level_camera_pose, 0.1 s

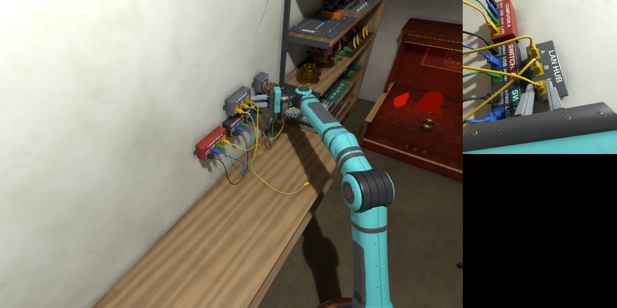R 58 682 1067, -100 0 -3, 0 -100 1, 25. Camera 1037, -4 68 73, 100 6 0
R515671517400500497500400501025

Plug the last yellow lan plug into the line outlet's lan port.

R515671517400501497499400501025
